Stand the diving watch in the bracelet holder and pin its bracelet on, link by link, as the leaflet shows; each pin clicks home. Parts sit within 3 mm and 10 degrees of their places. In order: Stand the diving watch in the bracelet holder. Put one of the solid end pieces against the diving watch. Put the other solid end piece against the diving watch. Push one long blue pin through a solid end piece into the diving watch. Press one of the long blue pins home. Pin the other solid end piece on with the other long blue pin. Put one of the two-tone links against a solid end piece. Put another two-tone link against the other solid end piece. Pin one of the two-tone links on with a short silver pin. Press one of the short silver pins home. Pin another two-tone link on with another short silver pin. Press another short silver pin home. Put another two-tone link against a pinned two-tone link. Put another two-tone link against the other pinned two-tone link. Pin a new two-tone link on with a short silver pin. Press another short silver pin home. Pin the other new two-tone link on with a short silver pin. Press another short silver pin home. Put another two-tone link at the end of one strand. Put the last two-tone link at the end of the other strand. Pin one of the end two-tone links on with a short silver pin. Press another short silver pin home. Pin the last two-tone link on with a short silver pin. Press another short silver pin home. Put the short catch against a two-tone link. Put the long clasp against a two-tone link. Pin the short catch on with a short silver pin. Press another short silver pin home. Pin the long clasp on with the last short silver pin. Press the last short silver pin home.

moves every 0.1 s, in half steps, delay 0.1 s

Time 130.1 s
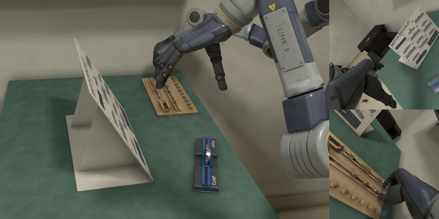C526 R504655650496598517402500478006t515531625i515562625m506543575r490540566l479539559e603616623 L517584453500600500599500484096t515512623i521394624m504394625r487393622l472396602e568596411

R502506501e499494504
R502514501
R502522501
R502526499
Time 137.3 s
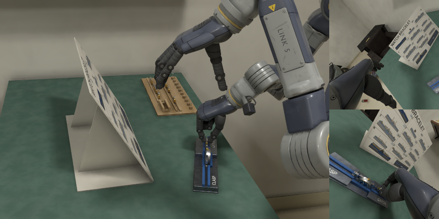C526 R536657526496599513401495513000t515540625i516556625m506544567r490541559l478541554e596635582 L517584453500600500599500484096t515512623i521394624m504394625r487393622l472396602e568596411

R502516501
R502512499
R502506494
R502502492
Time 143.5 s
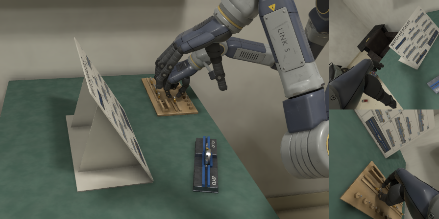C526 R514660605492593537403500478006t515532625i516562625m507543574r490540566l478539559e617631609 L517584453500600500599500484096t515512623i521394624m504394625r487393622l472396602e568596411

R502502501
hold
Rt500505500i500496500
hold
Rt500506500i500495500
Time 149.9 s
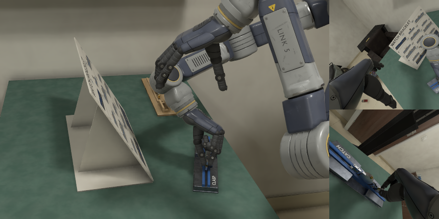C526 R533657496500593464599496490000t515539625i516555626m507544567r490541559l478541554e558599567 L517585453500600500599500484096t515512623i521394624m504394625r487393622l472396602e568596411

R503504505504504493500
R503508503503502495500
R501514502l501499500
R503514505
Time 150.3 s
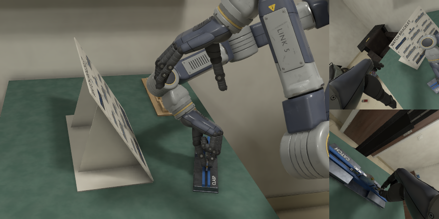C526 R533658497504594466599491487000t516539625i516555626m507544567r490541559l478541554e559599564 L517585453500600500599500484096t515512623i521394624m504394625r487393622l472396602e568596411

R504508509
R503502511
R503500511
hold
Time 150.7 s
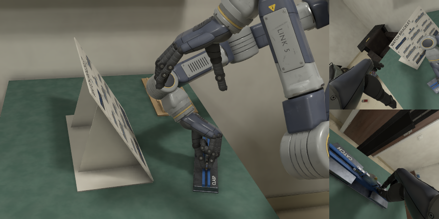C526 R533660498504594466599491487000t515539625i516555626m507544567r490541559l479540554e559600566 L517584453500600500599500484096t515512623i521394624m504394625r487393622l472396602e568596411

R503500505t501505498i501495498
Rt500502499i500498499
Rt500499500i500501500
Rt500498500i500502500
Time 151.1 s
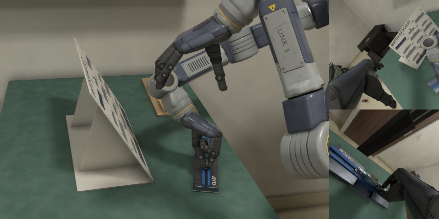C526 R533660499504594466599491487000t515538625i516556626m507544567r490541559l479540554e559600566 L517585453500600500599500484096t515512623i521394624m504394625r487393622l472396602e568596411

Rt500497500i499503500
Rt500496500i499504500
Rt500493500i499507500m500500502r500500502l500500502
Ri499505500m500500505r500499505l500499504
hold
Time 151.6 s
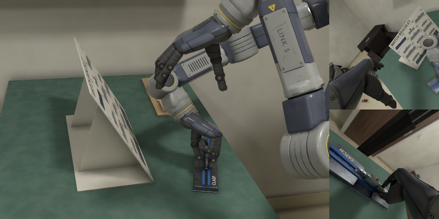C526 R533660499504594466599491487002t515534625i515560626m507544567r490541560l479540554e559600566 L517585453500600500599500484096t515512623i521394624m504394625r487393622l472396602e568596411

Rt500499500m499500505r500499503l500499504
Ri500499499m499500502r500500502l500500502
Rm500500502r500500502
hold
Rm500500501
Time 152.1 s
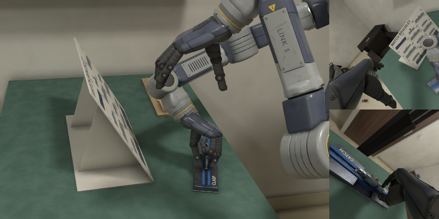C526 R533660499504594466599491487007t515531625i515562625m507543573r490540566l478539559e559600566 L517584453500600500599500484096t515512623i521394624m504394625r487393622l472396602e568596411

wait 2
R504490501
R504478501
R501462502e491482510
R501450502
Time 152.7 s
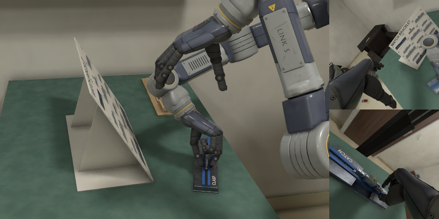C526 R534657499504594466599491487007t515531625i515562625m506543574r490540566l478539559e558599568 L517585453500600500599500484096t515512623i521394624m504394625r487393622l472396602e568596411

R501458502
R504472501
R504486501
hold
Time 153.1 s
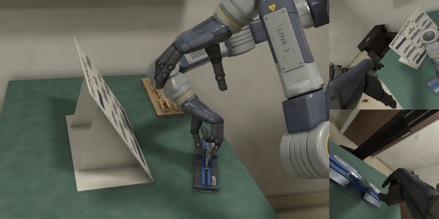C526 R533650499504594466599492487007t515531625i515562625m506543574r490540566l478539559e557597569 L517584453500600500599500484096t515512623i521394624m504394625r487393622l472396602e568596411

R501498502
hold
Ri500501500
Rt500496501i499507502
Rt500483502i499521503
Rt500468501i499533501
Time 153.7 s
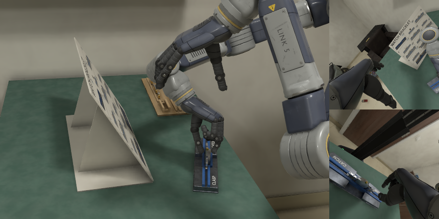C526 R533649499504594466599491487008t515530625i515564626m506543574r490540566l478539559e557596569 L517584453500600500599500484096t515512623i521394624m504394625r487393622l472396602e568596411

Rt500463498i500535497
Rt501472496i501524496
Ri501511497
hold
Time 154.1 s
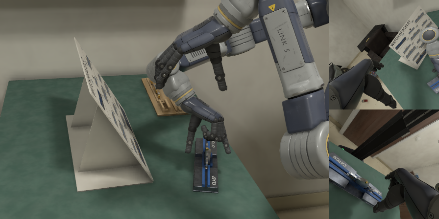C526 R533649499504594466599491487067t515491624i515603624m506543574r490540566l478539559e557596569 L517585453500600500599500484096t515512623i521394624m504394625r487393622l472396602e568596411

hold
R503500511500508500500t500503501i500496501
R502500523502516499500t500512502i500489502
R501500542502524499500t500511501i500488501
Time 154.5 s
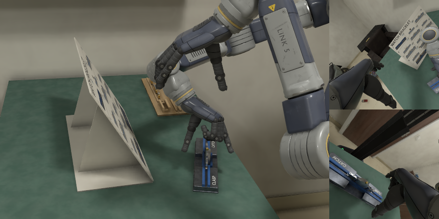C526 R533649500503594466598491485071t515488623i515605624m506543574r490540566l478539559e557597571 L517585453500600500599500484096t515512623i521394624m504394625r487393622l472396602e568596411

R500500554504532501500t500512500i500486495
R500500562506538502500t500508497i500489491e526522581
R502500563506540500500t500510491i501487483e531518579
R502500563505538497500t500512483i501489487e535520571
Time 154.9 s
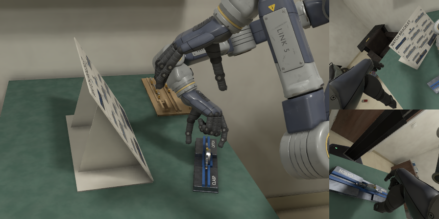C526 R533649510496595470592492463046t516503624i515586621m506543574r490540566l478539559e562602586 L517584453500600500599500484096t515512623i521394624m504394625r487393622l472396602e568596411

R500502562505538497500t500510485i501490492e538520566
R498502562505538497500t500511490i501490498e542518561
R500502562505538497500t501511496i501488499e543516555
R500502562505538497500t501510499i501488500
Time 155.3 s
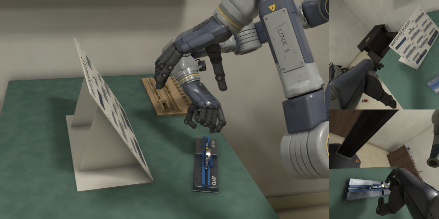C526 R532650526489597477575493434023t516518607i517571608m506543574r490540566l478539559e573607604 L517584453500600500599500484096t515512623i521394624m504394625r487393622l472396602e568596411

R500502562505540497500t501509500i500495500
R498500562505540497500t501506500i501495500
R498500562505538497500t501505500
R498502562505538495500t500501500i500498500e544506537
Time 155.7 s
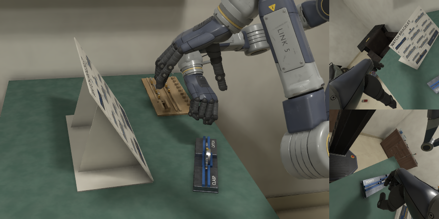C526 R531650539485598484552494415008t517529607i518562608m506543574r490540566l478539559e584611614 L517584453500600500599500484096t515512623i521394624m504394625r487393622l472396602e568596411

R498502562503538495500t499498499i500496499m500500498r500500498l501500499
R498502564503538495500t500503500i500499500m500500501r499500500l500500501
R498502562503538495500t500501499i500498499m500500501r499500500l501500500
R498502562503538495500t500503499i500499499m500500499r500500499l500500499
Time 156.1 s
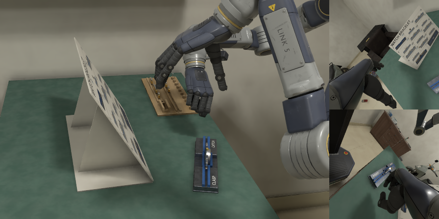C526 R530651551485598491528495404006t517529606i518559608m506543573r490540565l479539559e592612619 L517584453500600500599500484096t515512623i521394624m504394625r487393622l472396602e568596411

R498502562503540495500t500501500i500501500m500501500r500500501l501500500e542504521
R498500562503540495500t500502499i500499499m500500499r500500499l500500499
R496500563503538495500t501502501i500502501m500500502r500500501l500500501
R496502561502538494500m500500501
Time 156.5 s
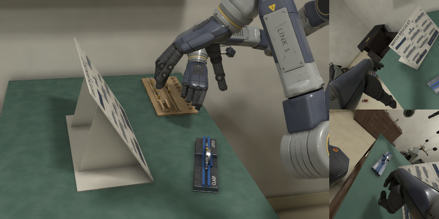C526 R529652565488599497498497400003t517533606i518559607m506544573r490540565l479539559e602614624 L517584453500600500599500484096t515512623i521394624m504394625r487393622l472396602e568596411

R496502561502538494500t500500501i500501501
R498502562501538496500
R498502564499538496500e533500509
R498502564500540494500
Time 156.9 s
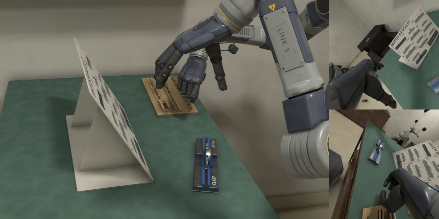C526 R528652579491600501470498405003t518534607i518560608m506543574r490540566l478539559e610616625 L517584453500600500599500484096t515512623i521394624m504394625r487393622l472396602e568596411

R496504561500538494500
R498514553499532496500
R499524541501526496500
R500526523501514498500
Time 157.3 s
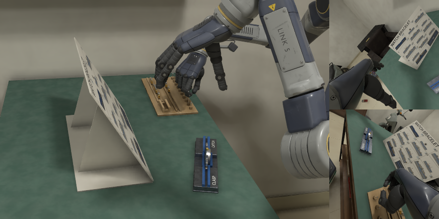C526 R528654592496600502445499417003t517533607i518560608m506543574r490540566l479539559e616616626 L517584453500600500599500484096t515512623i521394624m504394625r487393622l472396602e568596411

R500524508
R502514501
hold
hold
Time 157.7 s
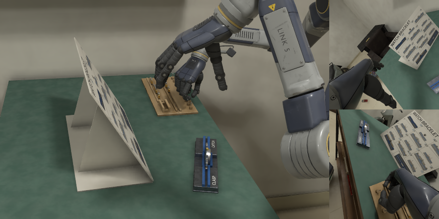C526 R527659595498600502440500420003t517533607i518560608m506543574r490540566l479539559e618618625 L517584453500600500599500484096t515512623i521394624m504394625r487393622l472396602e568596411

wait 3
R501498498
hold
R501498498500502500500
hold
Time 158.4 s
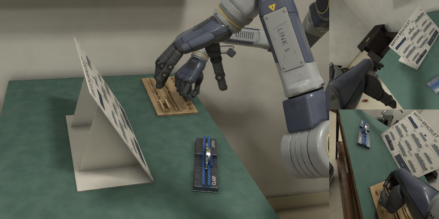C526 R527659595497600502440500420003t517533607i518560608m506543574r490540566l479539559e617618625 L517584453500600500599500484096t515512623i521394624m504394625r487393622l472396602e568596411

R502500501
hold
R502504501
R502510501
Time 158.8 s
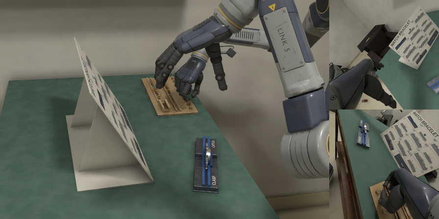C526 R527659595497600502439500421003t517533607i518560608m506543574r490540566l479539559e618618624 L517584453500600500599500484096t515512623i521394624m504394625r487393622l472396602e568596411

R504514501
R504516501
R502514501
R502510501e499498502
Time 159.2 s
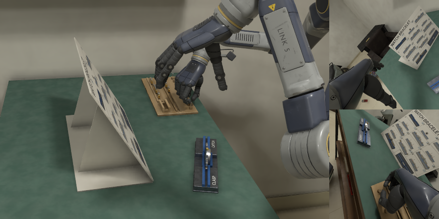C526 R527662595498600502439500421003t517533607i518560608m506543574r490540566l479539559e618619623 L517584453500600500599500484096t515512623i521394624m504394625r487393622l472396602e568596411

R502504499
hold
hold
Rt500504500i500496500
Rt500505500i500495500
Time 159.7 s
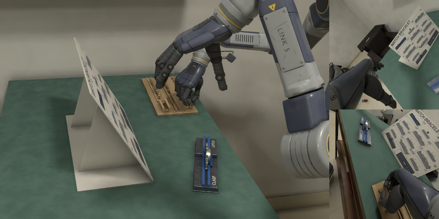C526 R527663595497600502439500421002t517534607i518559608m506543574r490540566l479539559e618619624 L517584453500600500599500484096t515512623i521394624m504394625r487393622l472396602e568596411

Ri500495500
R502500501i501495500
Rt500501500i501495500
Rt500501500
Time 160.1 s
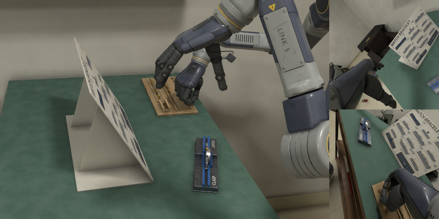C526 R527663595497600502439500421000t518538607i519554608m506543574r490540566l479539559e618619624 L517584453500600500599500484096t515512623i521394624m504394625r487393622l472396602e568596411

Rt500499499i500499499
Rt500502498i500498498m500500499r500500499
Rt500504497i500497497m500500497r500500497l500500498
Ri501496498
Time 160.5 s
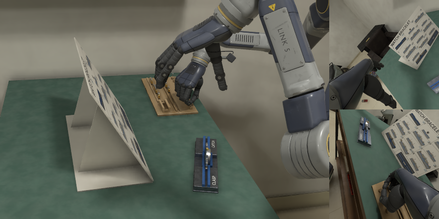C526 R528663595498600502439500421000t517538606i519552608m506543574r490540565l478539559e618619624 L517584453500600500599500484096t515512623i521394624m504394625r487393622l472396602e568596411

Rm500500497r500500497l501500497
Rt501503499m500500497r500501497
R502490501m500500497l501501498
R502482501
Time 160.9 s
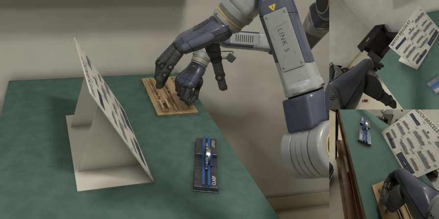C526 R528663595498600502439500421000t517539606i520551608m506544569r490541562l479539556e618619624 L517584453500600500599500484096t515512623i521394624m504394625r487393622l472396602e568596411

R501472498
R501466496
R504454486500502500500
R504448470500504500500
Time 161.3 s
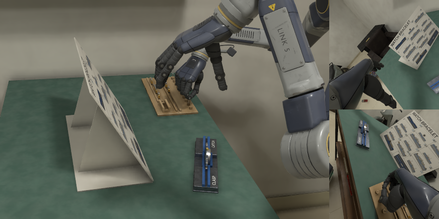C526 R527657594497600502439500421000t518539606i520551608m506544568r490541561l479540555e618618625 L517584453500600500599500484096t515512623i521394624m504394625r487393622l472396602e568596411

R505454441500510500500e491494504
R508468415500516500500e489504495
R511482397500520500500e484516483
R512494392500520500500e478522475
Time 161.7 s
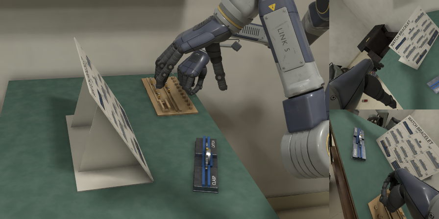C526 R529648580498600503432500427000t518539606i520551608m506544568r490541561l479540555e616617625 L517584453500600500599500484096t515512623i521394624m504394625r487393622l472396602e568596411

R510498391499520502500e471522469
R510498391499520502500
R511498389500520500500
R510498391500522500500
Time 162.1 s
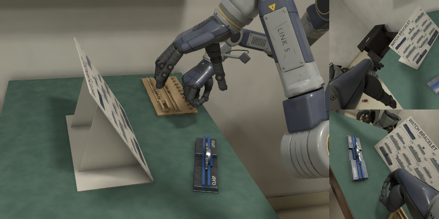C526 R531648556498600503422500438000t518539606i520551608m506544568r490541561l479540555e609622619 L517584453500600500599500484096t515512623i521394624m504394625r487393622l472396602e568596411

R512498392500522500500
R512496393498520499500e436510444
R511496406498518501500e440504447
R508498422499516502500e449500449
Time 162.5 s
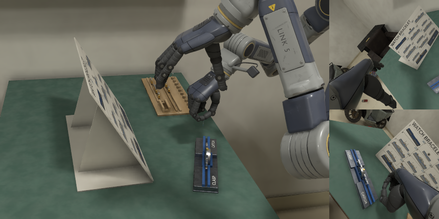C526 R533647532499600503413501451000t518539606i520551608m506544568r490541561l479540555e596625607 L517585453500600500599500484096t515512623i521394624m504394625r487393622l472396602e568596411

R506500446499512502500
R504500468
R504498486500502500500
R502498499
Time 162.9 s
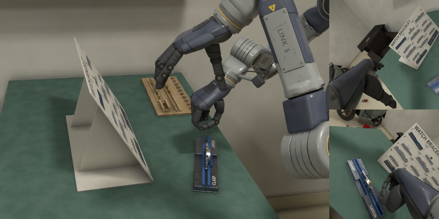C526 R534648522498600503410500457000t518539606i520551608m506544568r490541561l479540555e589626599 L517585453500600500599500484096t515512623i521394624m504394625r487393622l472396602e568596411

hold
hold
hold
hold
hold
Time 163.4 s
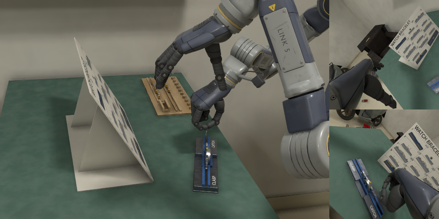C526 R534647522499600504410500457000t518539606i520551608m506544568r490541561l479540555e588625598 L517584453500600500599500484096t515512623i521394624m504394625r487393622l472396602e568596411

R503500503
hold
hold
hold
R504508501
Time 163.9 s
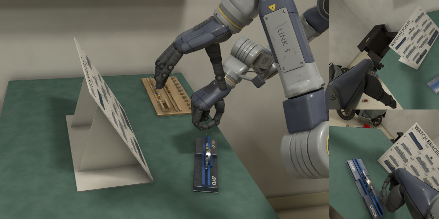C526 R534648522499600503410500457000t518539606i520551608m506544568r490541561l479540555e588626598 L517584453500600500599500484096t515512623i521394624m504394625r487393622l472396602e568596411

R506520500
R506528500
R506528500
R506522502
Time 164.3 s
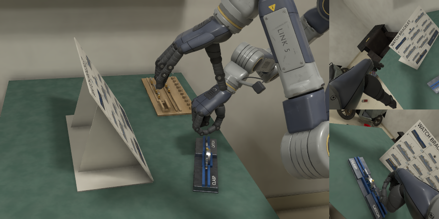C526 R534653522499600503410500457000t518539606i520551608m506544568r490541561l479540555e592628598 L517584453500600500599500484096t515512623i521394624m504394625r487393622l472396602e568596411

R504518501
R502512501
R502508501
R502504501
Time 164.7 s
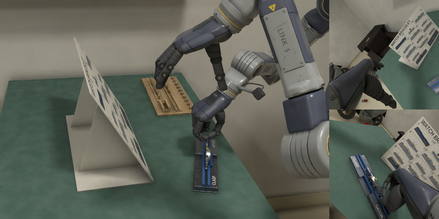C526 R535656521499600503410500457000t518539606i520551608m506544568r490541561l479540555e594629598 L517584453500600500599500484096t515512623i521394624m504394625r487393622l472396602e568596411

hold
hold
hold
R501508502
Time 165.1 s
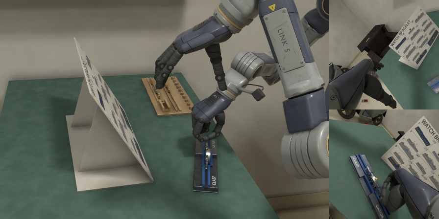C526 R535656521499600504410500457000t518539606i520551608m506544568r490541561l479540555e594629598 L517584453500600500599500484096t515512623i521394624m504394625r487393622l472396602e568596411

R501516502
R501518502
R503522503e505502503
R501520502
